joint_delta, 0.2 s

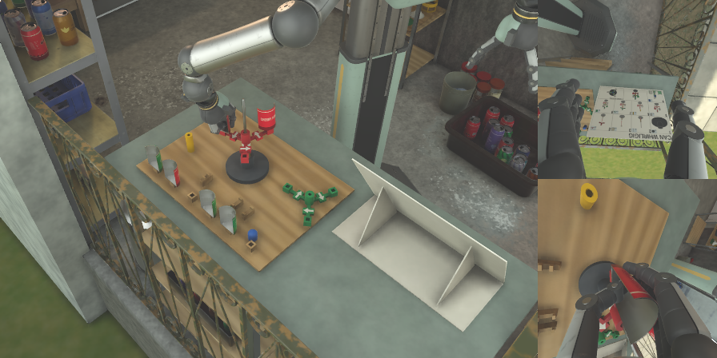R joints 89 45 120 89 64 26 2, 86 -621 156, -29 34 -89, -64 63 45, 0, tips 0 -1 140, 23 3 146, 0 11 149, -23 2 145. L joints 128 2 -110 93 -69 37 23, 481 -48 448, 0 0 -100, 93 37 0, 126, tips 0 76 145, 23 -74 147, 0 -74 147, -23 -74 147. Torso joints 885. Camera 1229 -950 1232, -62 25 -75, 38 92 0

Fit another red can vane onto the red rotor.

R521526503513505506554500t500502500i500496498m500490496r500498499 L500500499500500500499500
